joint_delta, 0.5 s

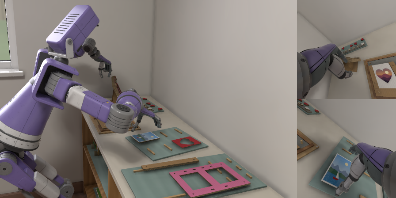R joints 95 51 -78 123 40 -72 66, 501 -110 70, 1 5 -100, 98 18 2, 96, tips 15 -26 115, 21 120 116, 4 120 117, -13 121 113. L joints 105 96 -53 135 76 -86 59, 397 362 253, 0 0 -100, -94 -34 0, 20, tips 15 -22 124, 15 -72 125, 7 -44 74, -10 -40 66. Torso joints 383. Base. Camera -13 -1449 661, 35 89 -29, 93 -35 4

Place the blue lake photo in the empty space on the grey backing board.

R443491481465432547508500t500498498i500503498m500502498r500502498 L500500500500500500500499t500500500i500500500m500500500r500500499 B500500500
